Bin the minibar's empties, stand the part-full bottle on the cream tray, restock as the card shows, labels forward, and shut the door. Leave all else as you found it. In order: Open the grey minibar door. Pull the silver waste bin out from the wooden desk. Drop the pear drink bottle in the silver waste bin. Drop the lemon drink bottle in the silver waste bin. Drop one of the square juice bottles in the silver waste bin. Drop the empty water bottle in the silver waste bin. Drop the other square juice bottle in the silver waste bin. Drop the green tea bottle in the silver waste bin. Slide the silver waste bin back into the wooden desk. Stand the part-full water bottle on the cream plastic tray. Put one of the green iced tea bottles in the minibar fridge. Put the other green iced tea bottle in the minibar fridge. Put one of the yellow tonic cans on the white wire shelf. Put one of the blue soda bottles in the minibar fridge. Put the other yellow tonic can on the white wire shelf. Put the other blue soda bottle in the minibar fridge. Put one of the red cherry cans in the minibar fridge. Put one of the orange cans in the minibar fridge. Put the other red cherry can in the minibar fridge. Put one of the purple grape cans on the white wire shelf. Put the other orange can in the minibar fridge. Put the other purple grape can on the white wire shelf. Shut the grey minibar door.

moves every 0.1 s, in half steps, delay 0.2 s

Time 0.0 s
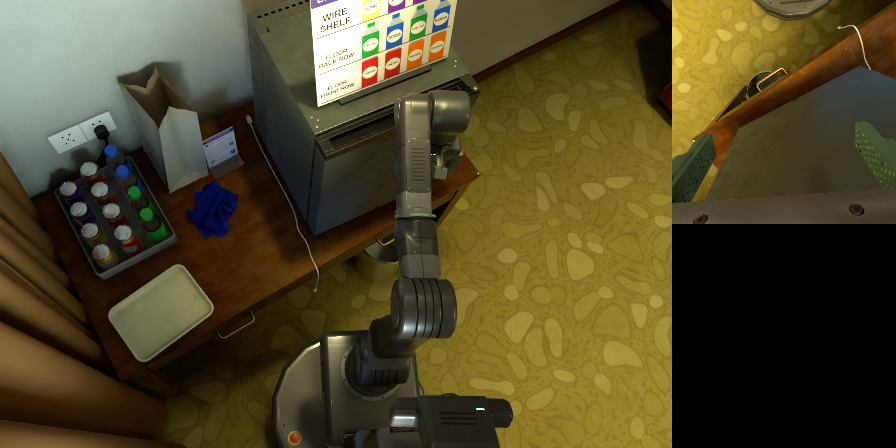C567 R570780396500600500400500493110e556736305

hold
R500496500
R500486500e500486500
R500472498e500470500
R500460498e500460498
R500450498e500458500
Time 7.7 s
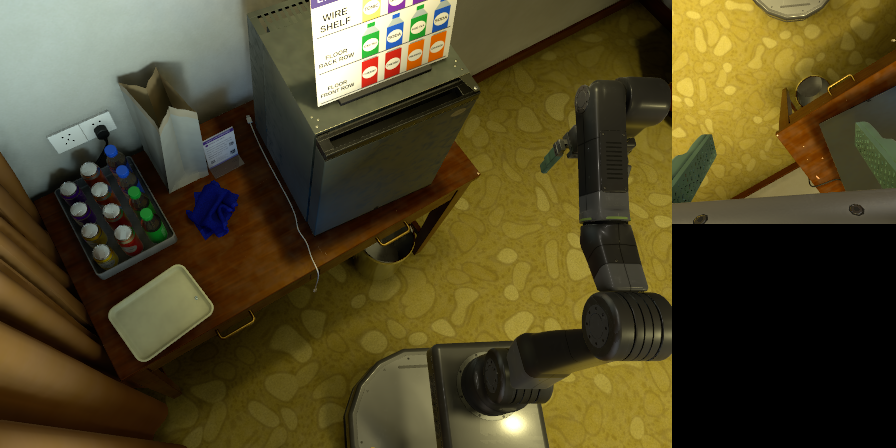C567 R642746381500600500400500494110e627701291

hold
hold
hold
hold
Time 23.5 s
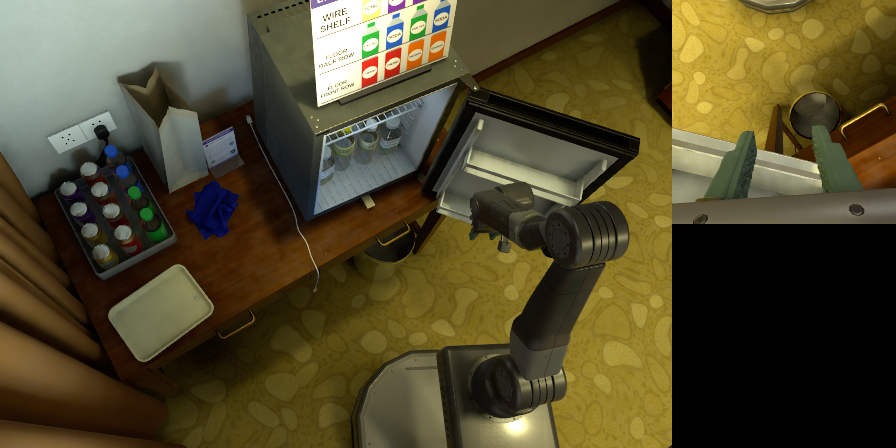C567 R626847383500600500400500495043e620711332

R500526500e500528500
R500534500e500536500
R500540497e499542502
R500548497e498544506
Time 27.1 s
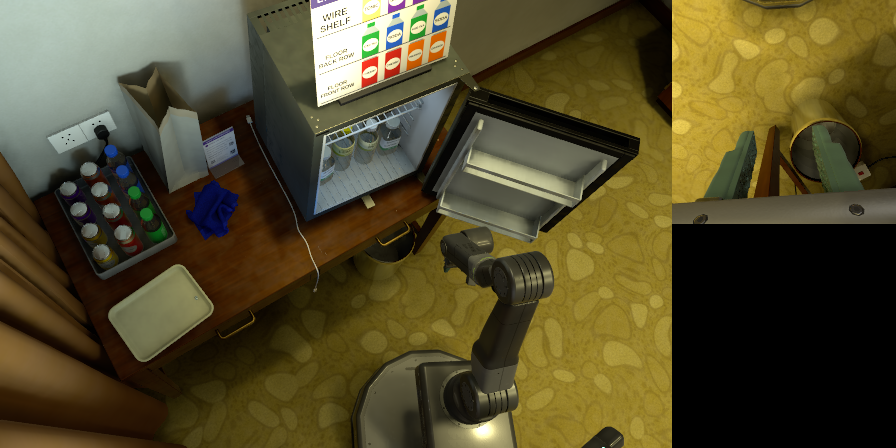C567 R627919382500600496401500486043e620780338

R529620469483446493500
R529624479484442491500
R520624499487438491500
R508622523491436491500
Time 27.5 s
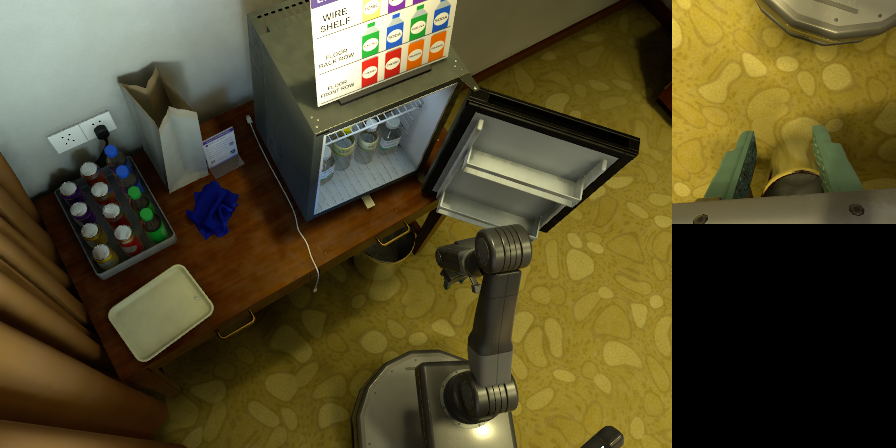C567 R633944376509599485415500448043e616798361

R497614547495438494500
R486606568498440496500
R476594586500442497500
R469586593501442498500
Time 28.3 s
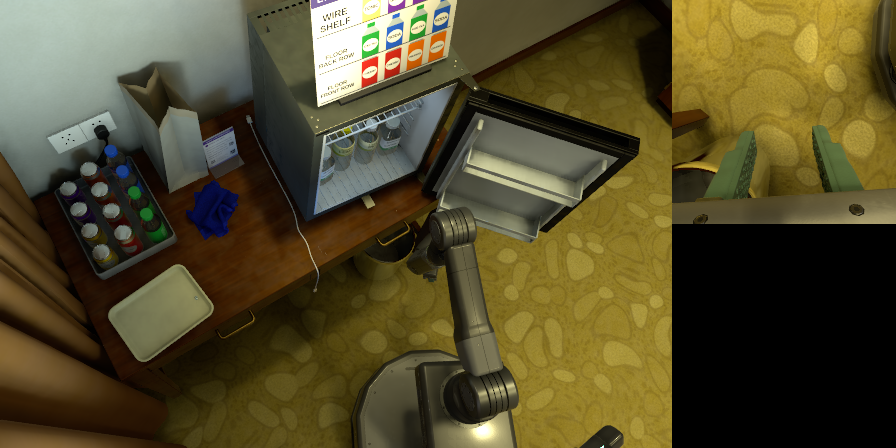C567 R625989405527596496489499401043e602844386

R440578575504440483500
R441572566507444483500
R453554550508456486500
R466534535507470490500
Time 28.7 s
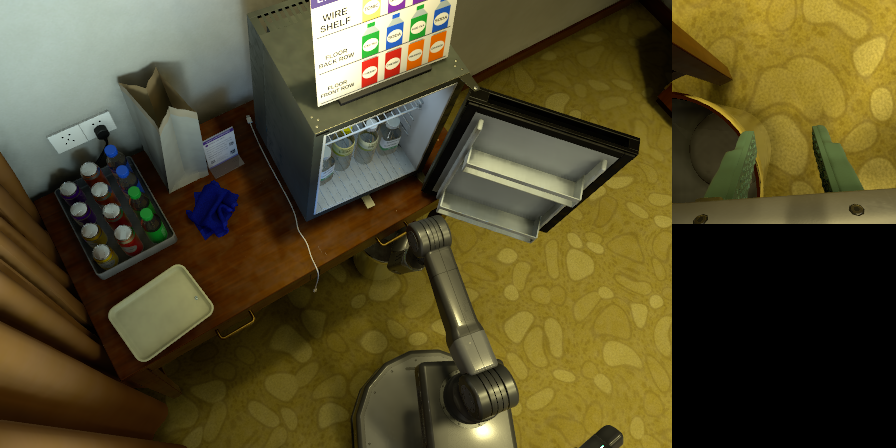C567 R613999421537592512533499406043e592865387

R482514519505484496500
hold
hold
hold
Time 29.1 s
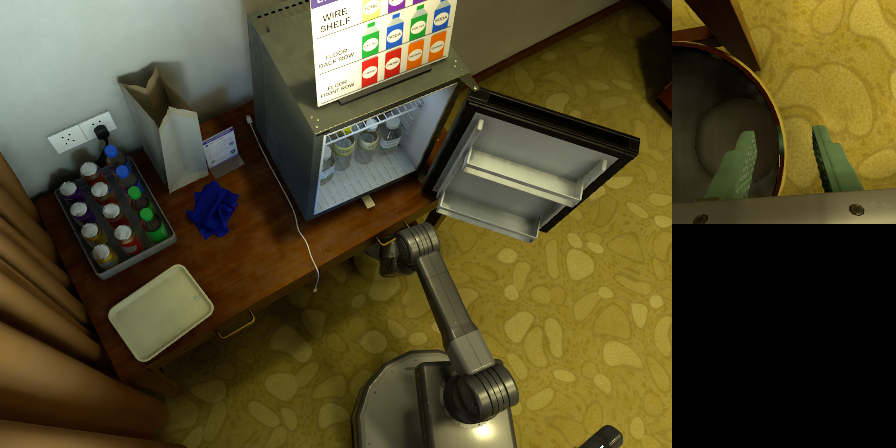C567 R608999426539590520546500411043e589872387

hold
hold
R504524505
R505548511
R504558505
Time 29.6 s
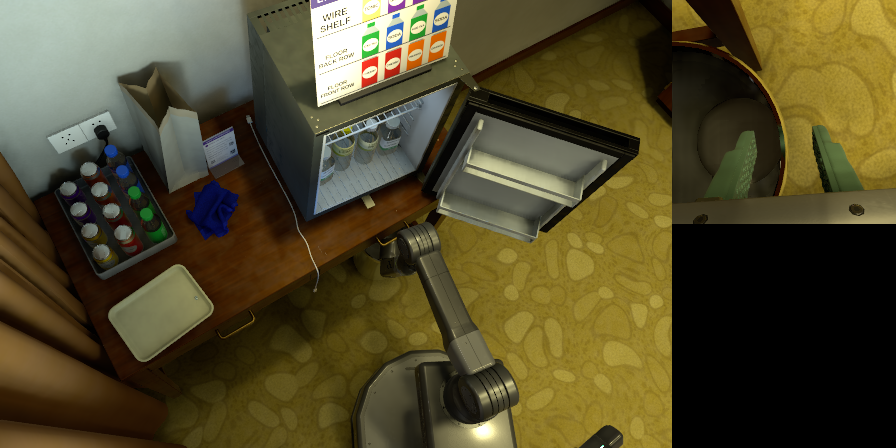C567 R608999426539590520546500411043e589874387

R500554503
R500550500
R500542500
R500524500
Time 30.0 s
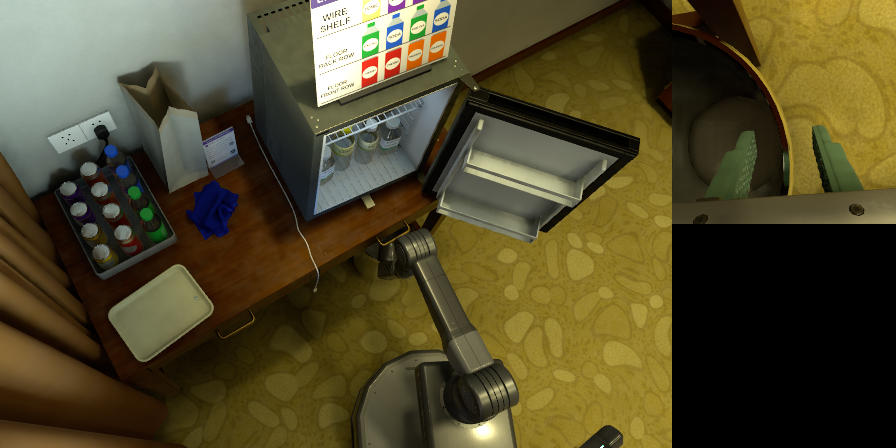C567 R609999427539590520546500411043e590887386

hold
hold
hold
R501498498500500500460
R501498498500500500460
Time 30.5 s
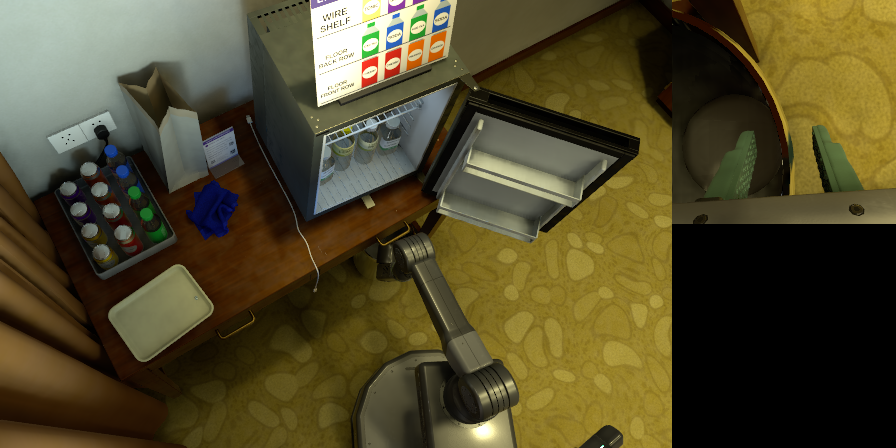C567 R609999427539590520546500411043e590890386

R500498500500500500460
hold
R500498500500500500469
hold
hold
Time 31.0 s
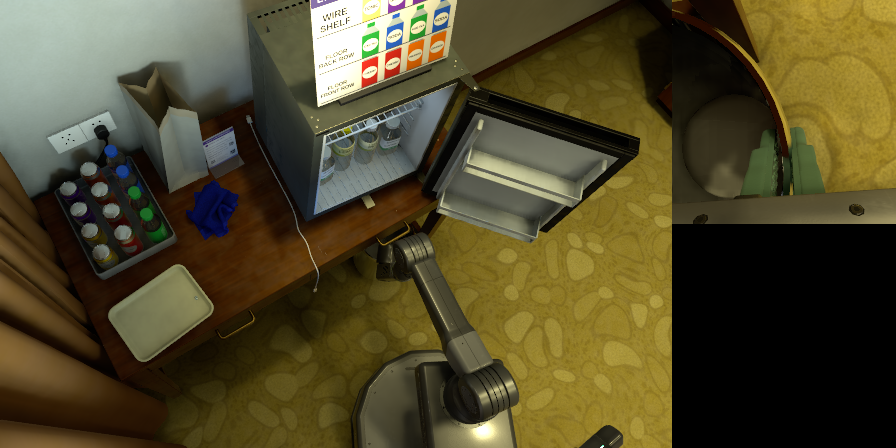C567 R608999427538590521547500412006e590890386

hold
hold
hold
hold
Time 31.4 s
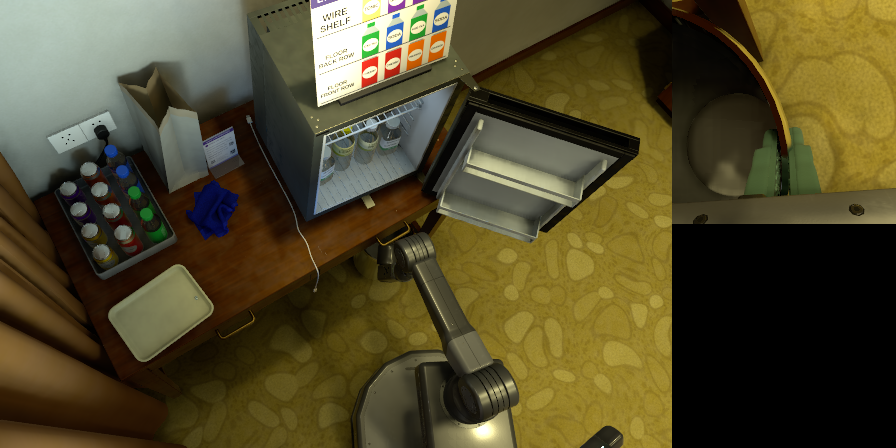C567 R608999428538590522547502412006e590890386

R506488495
R507478490
R507476473
R504484459
R507490449
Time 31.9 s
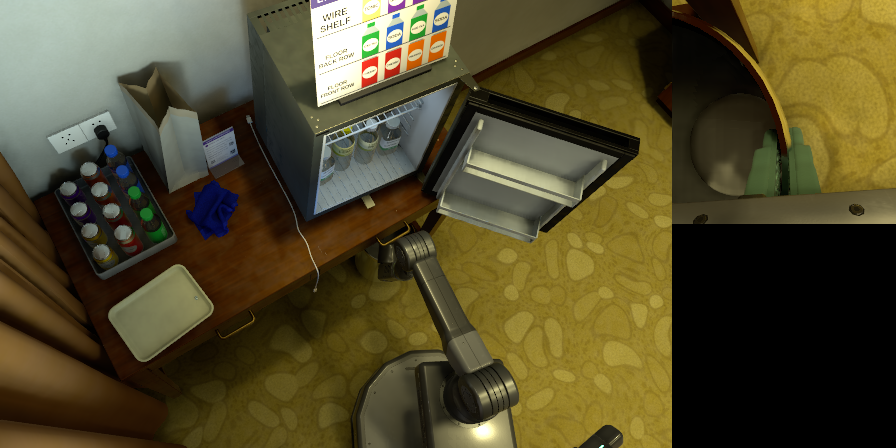C567 R610999425539590519546499411006e590886387

R509488442
R509490438
R508494440
R509496438
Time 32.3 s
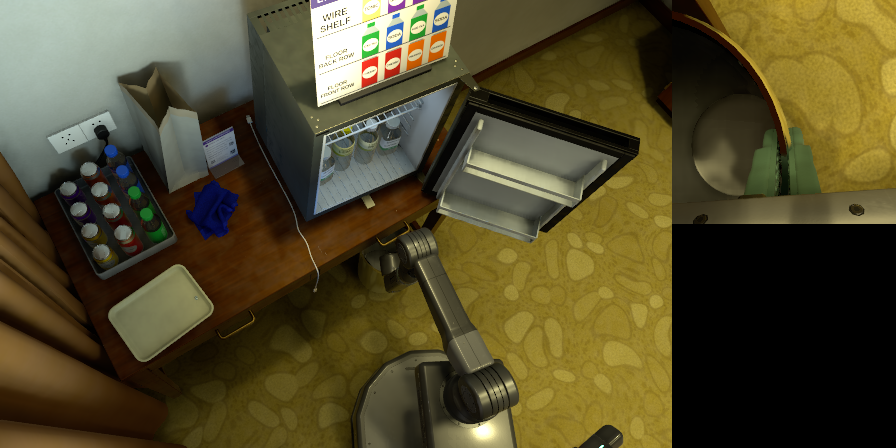C567 R611999412539590519546498411006e591882387

R508496437
R508496437
R509496438
R511496439
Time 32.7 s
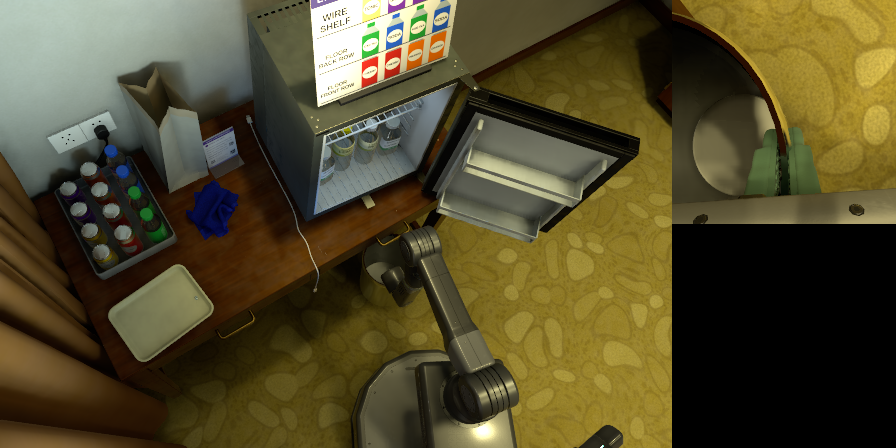C567 R613999398539590519547498411006e593881388

R509496438
R509496438
R509496438
R509496438
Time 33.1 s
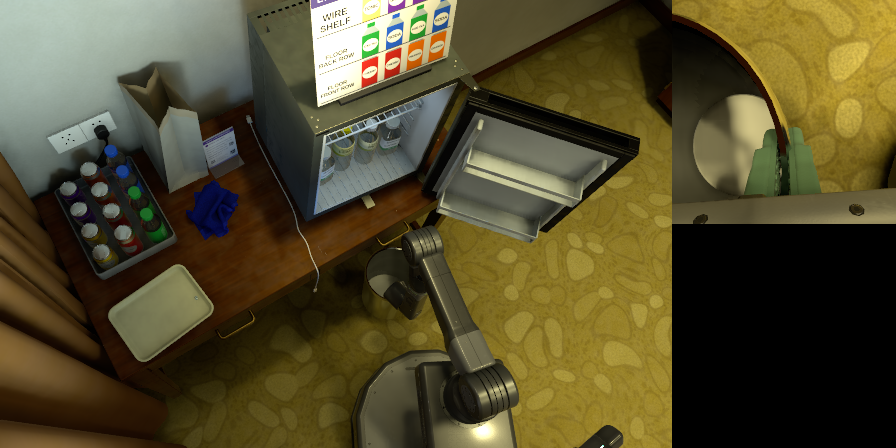C567 R616999384539590519546498411006e595882389

R509496438
R508496440
R507498444
R505502462
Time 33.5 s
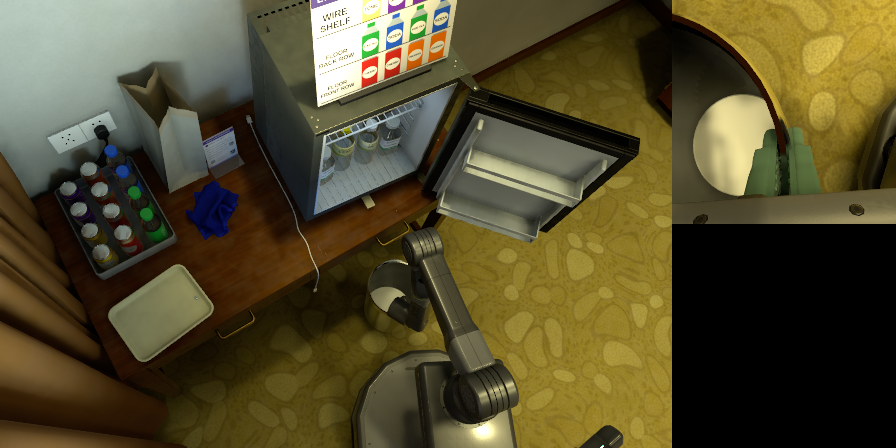C567 R618999371539590519546498411006e595886388

R504508481
R501514491
R500516497
hold
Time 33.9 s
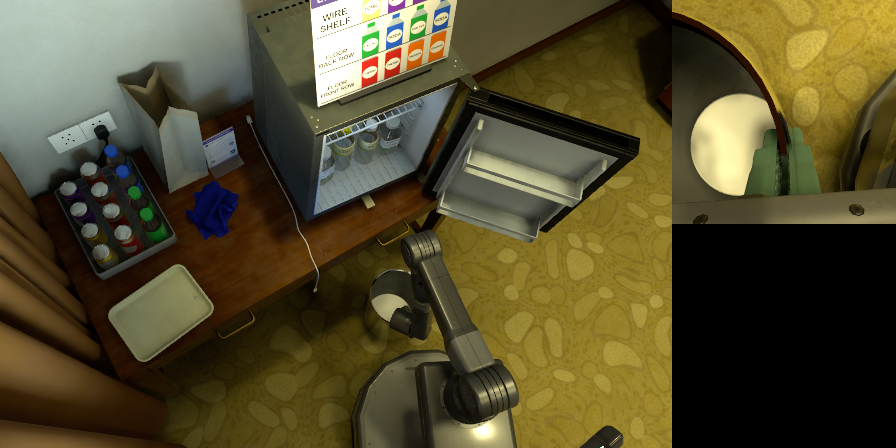C567 R618999365538590520546500411006e595890388

hold
hold
R500496500500500500500
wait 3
R500496500
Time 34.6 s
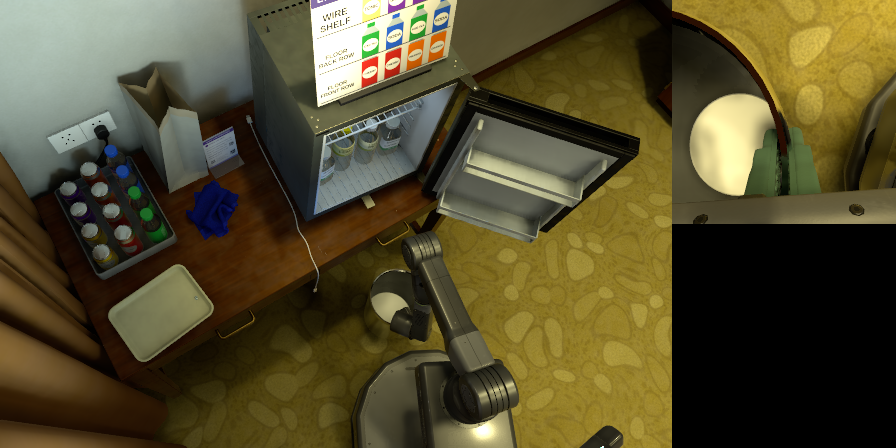C567 R618999365538590521546502411005e596891388

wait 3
R501500498500500500540
R501500498500500500540
R500498500500500500540
R500498500500500500540
R500498500500500500540
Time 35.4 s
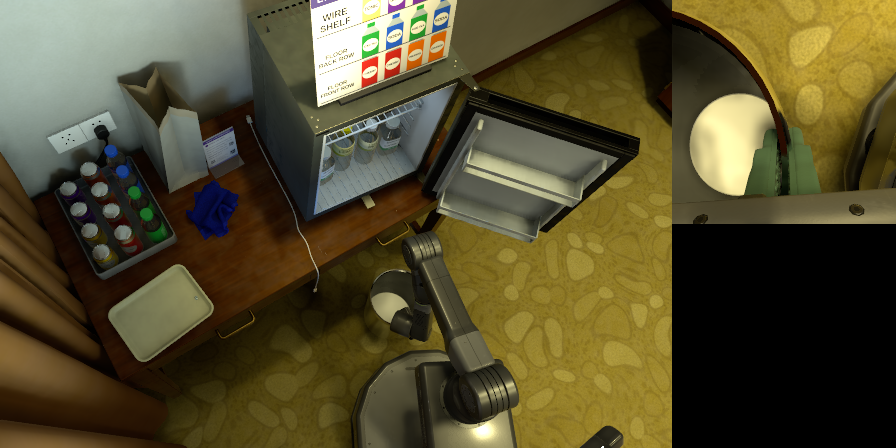C567 R618999365538590521546502411006e596891388

R501500498500500500522
hold
hold
R500498500
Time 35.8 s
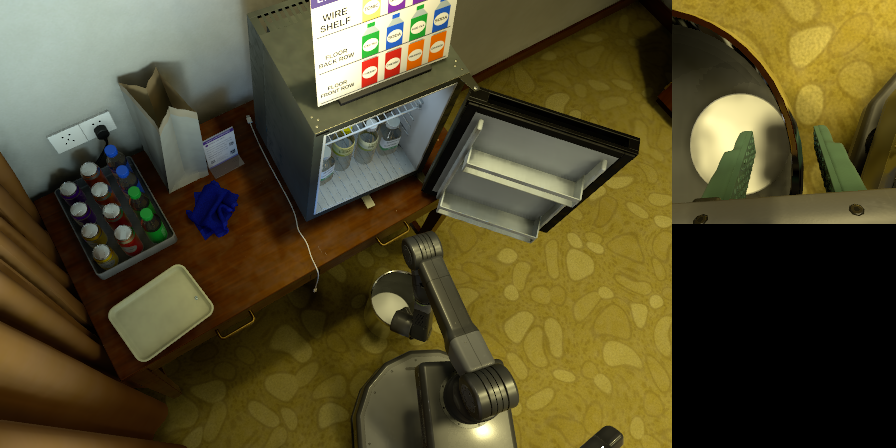C567 R618999365538590521546502411046e596891388

hold
hold
hold
R493480495497500498500
R489460495495500497500
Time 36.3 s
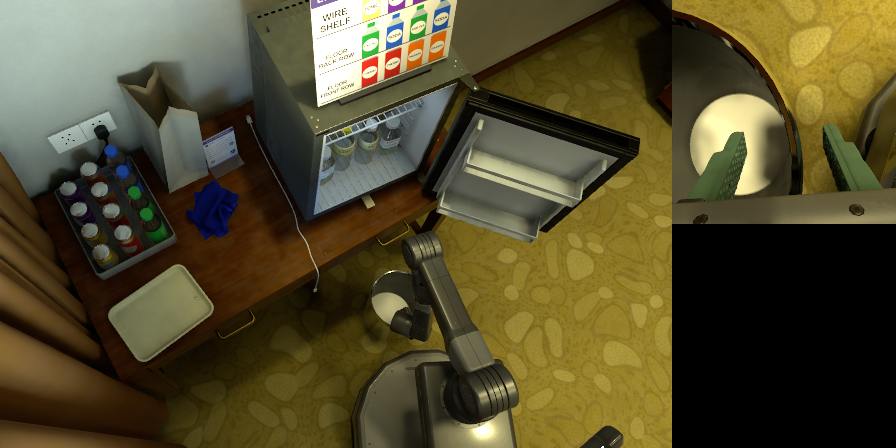C567 R618999365538590521546502411059e596891388

R496436499
R503418502501504498500
R498396506501514498500
R488380506501524498500
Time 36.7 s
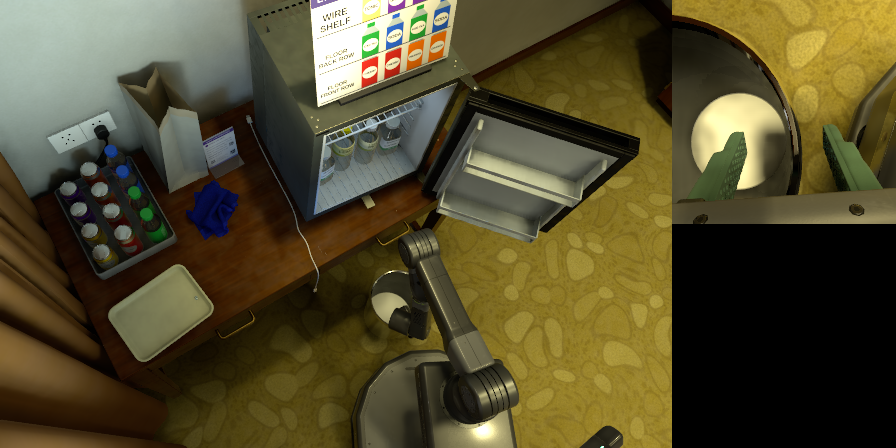C567 R617999365539590519546499411059e593878388

R479374505501530498500
R475376504501534496500
R475388504501534496500
R476402503501530496500
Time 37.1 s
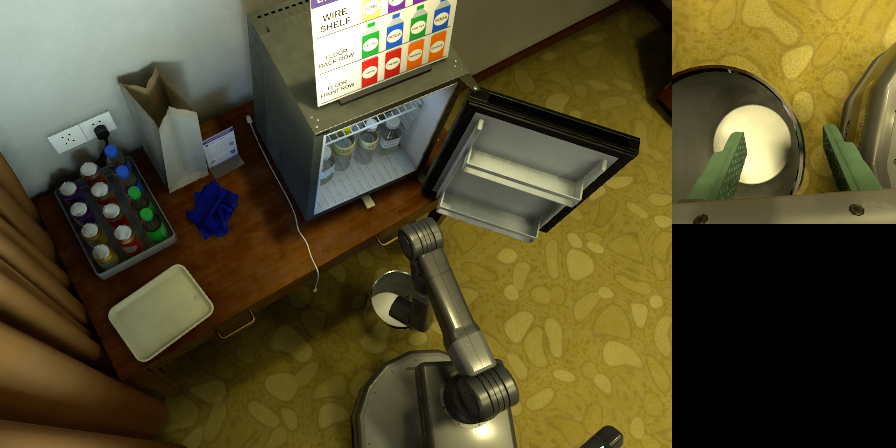C567 R614992366543589513529500404059e583848380

R479412502500526497500
R479414502500524497500
R476406503501528496500
R474396502501532496500
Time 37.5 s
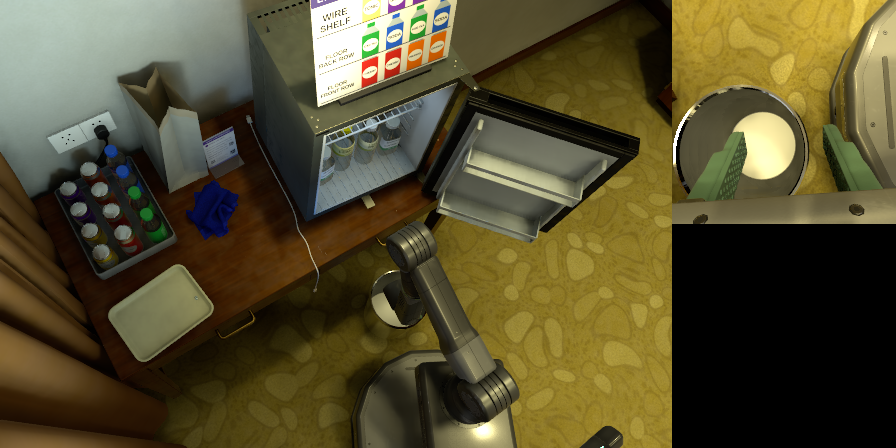C567 R609971367546589503507499400059e573826364

R470384501501534496500
R467376501500538497500
R466370503500540497500
R465370505498538499500
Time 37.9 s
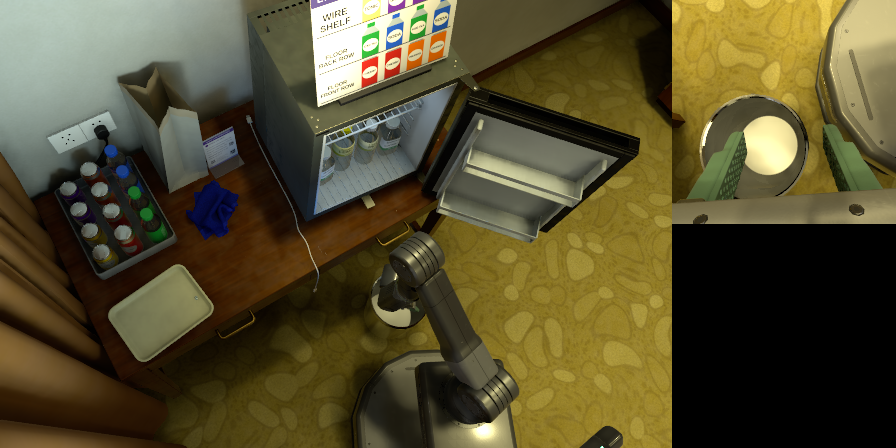C567 R603947368547588492484500401059e577804348

R464372509500538503500
R463372511503538507500
R462372515508536513500
R459374520513536519500
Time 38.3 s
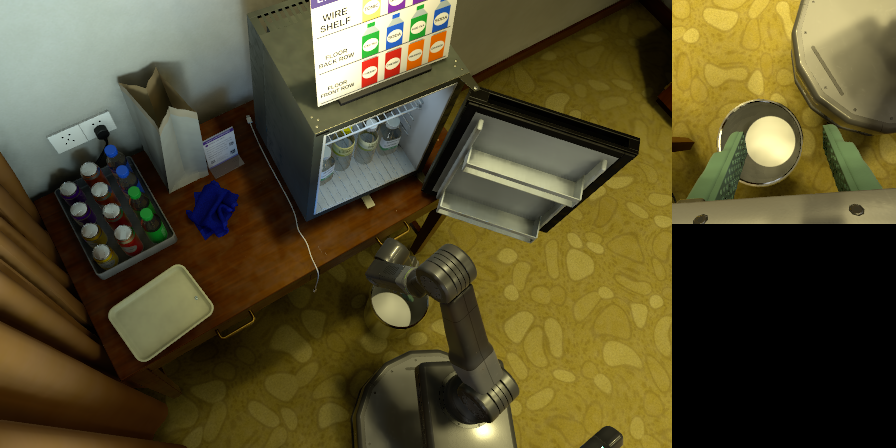C567 R594920369541589480456500410059e590787335

R457374526517534524500
R457376531524532529500
R456376535531532532500
R454376538536532535500
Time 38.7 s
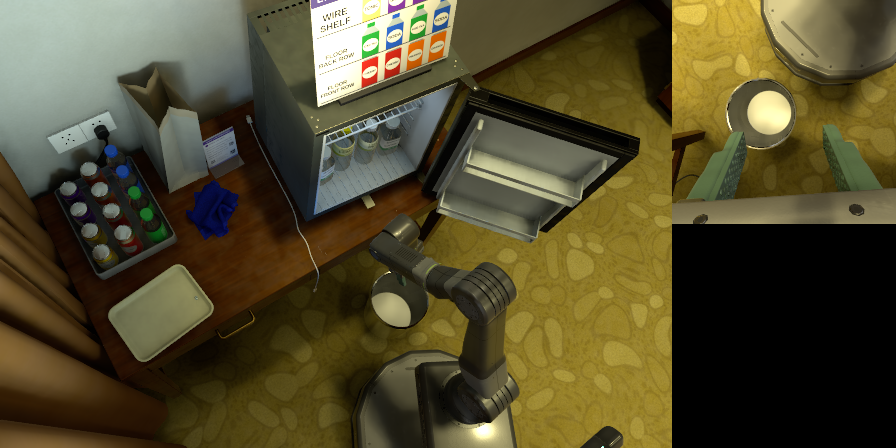C567 R585892374521596482435500424059e605775319

R454376541542530537500
R453376546550528537500
R453374546554528535500
R455372547555528533500
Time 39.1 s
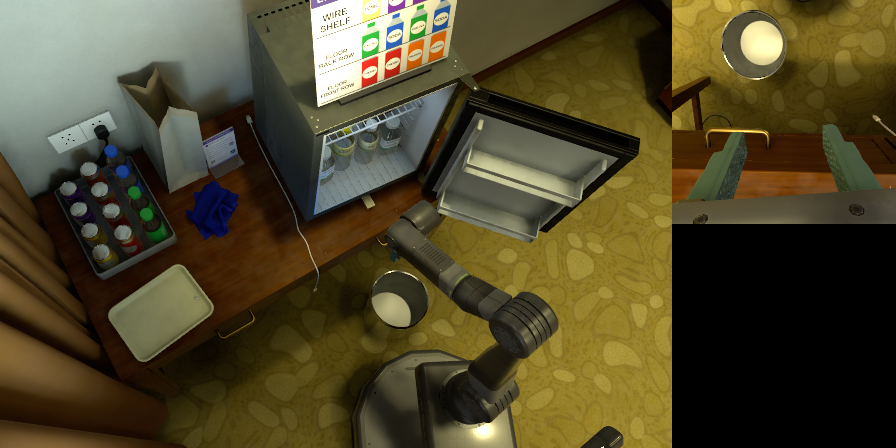C567 R575866382493599510419500441059e619768300

R459376545555526529500
R464386541553524525500
R473412532541518519500
R482440522528512512500
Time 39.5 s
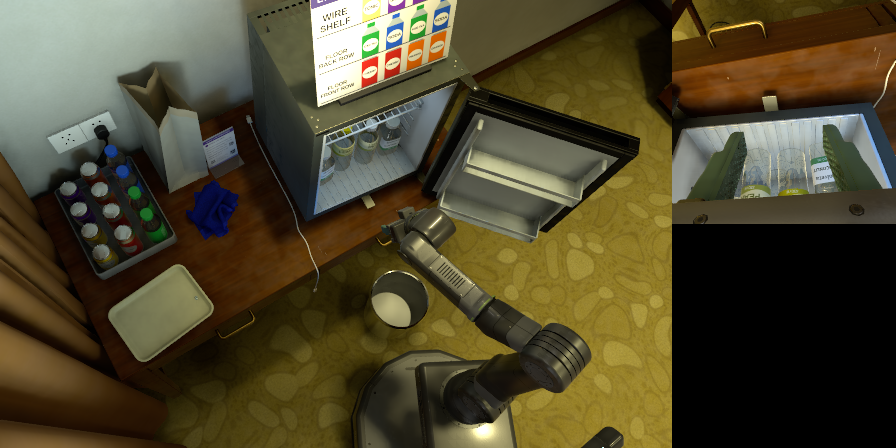C567 R565838392478583551409501459059e629767288

R491470513515508506500
hold
hold
hold
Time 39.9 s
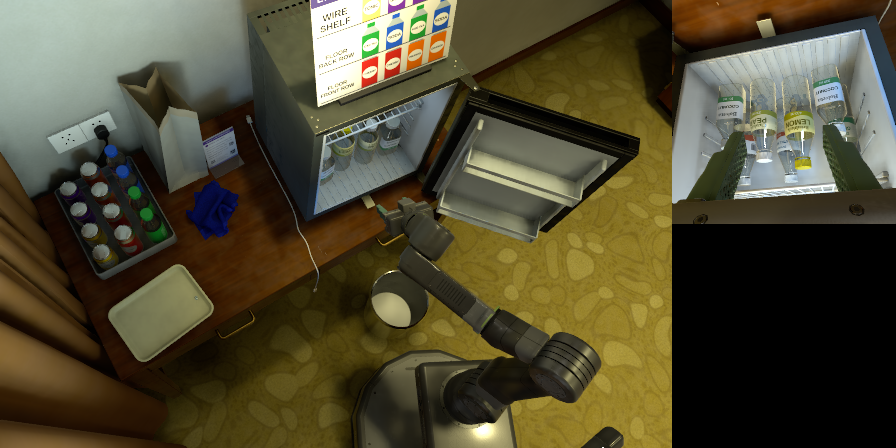C567 R562827396477571566405500467059e630767287

hold
hold
R503500500
hold
R503500500
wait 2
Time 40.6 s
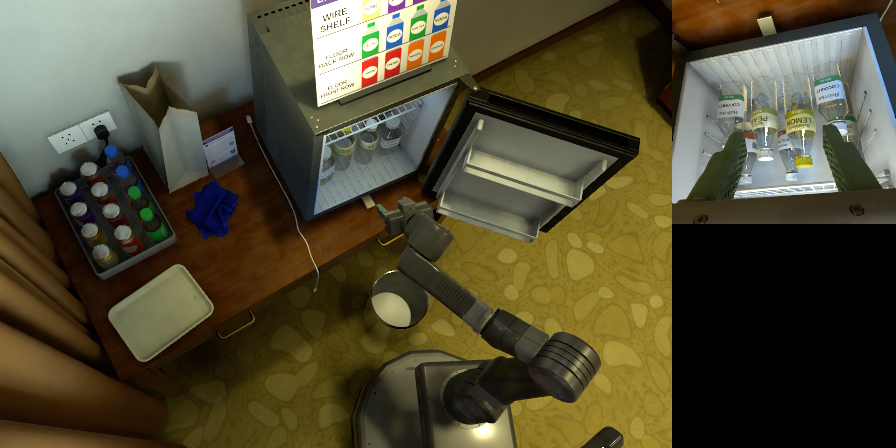C567 R562828396477571566405500467059e630767287

R497504532512506504491
R492506563527514507500
R488508580533520509500
R487508581535520510500
R485510580534516507500
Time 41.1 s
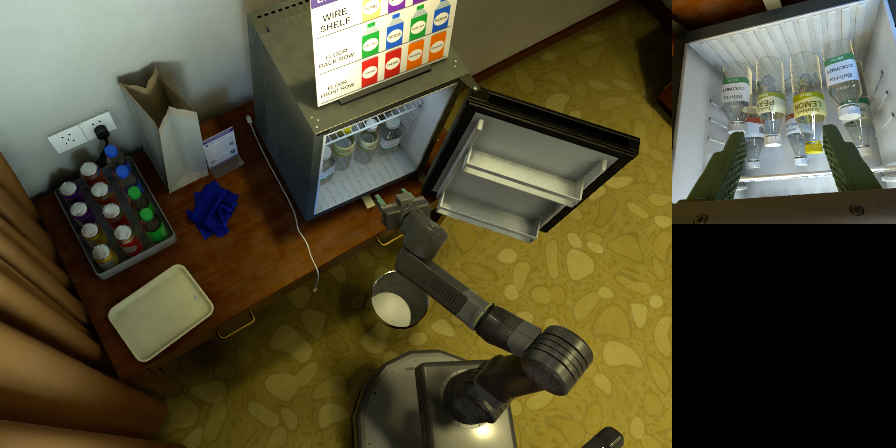C567 R561828407481559578403501476058e625767293

R488510577533514506500
R490512581534512507500
R488514590535510505500
R489518595533500506500
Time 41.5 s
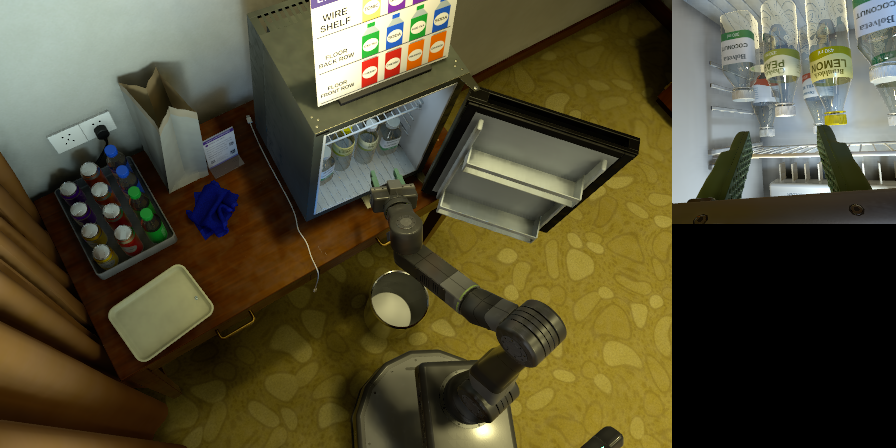C567 R558831425489537592401501488050e615770307

R491524594527488504500
R496524575518482503500
R497520554510482502500
R500508527
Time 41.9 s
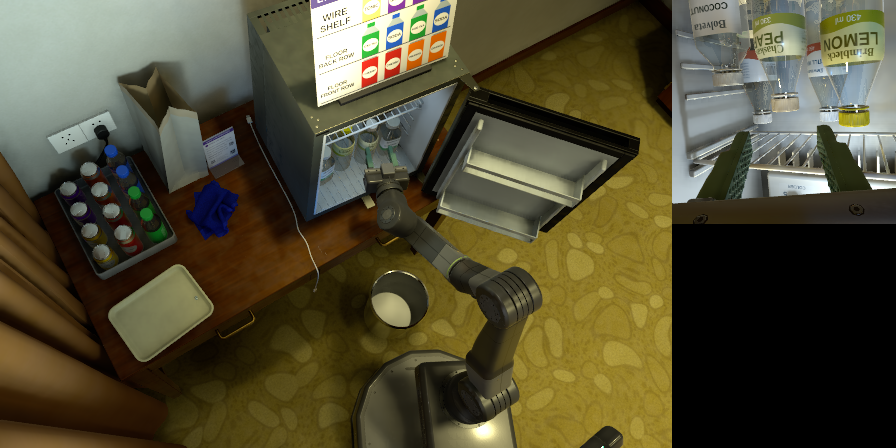C567 R556837445484519597401501483050e611776326

hold
R500496497500498500500
hold
hold
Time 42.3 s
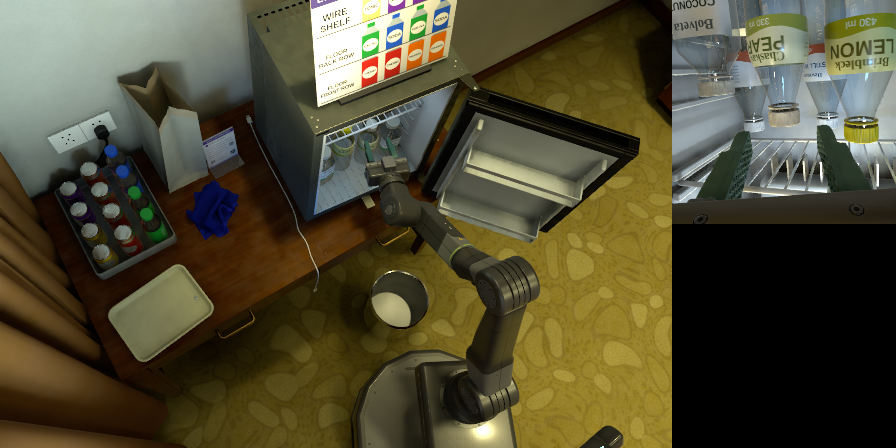C567 R555838448479517596402500479050e611777329

hold
hold
R502496497
R501494496
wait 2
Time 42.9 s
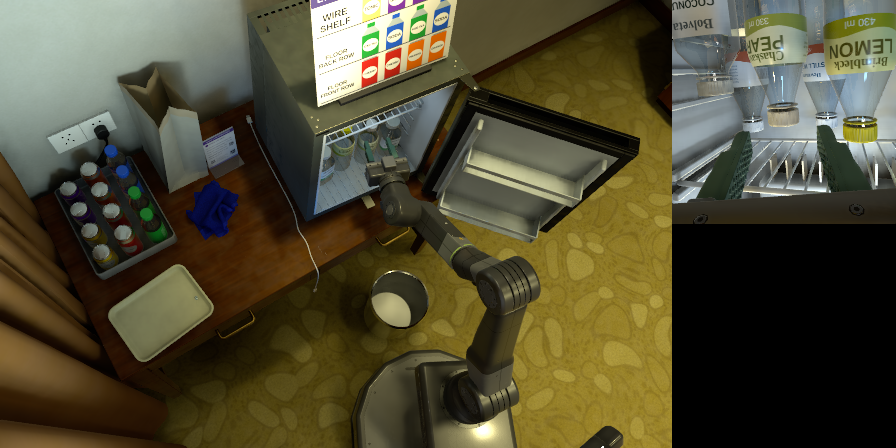C567 R556838448479517596402500478050e612777329

hold
R496502524
R490506549
R488512562
R489510561
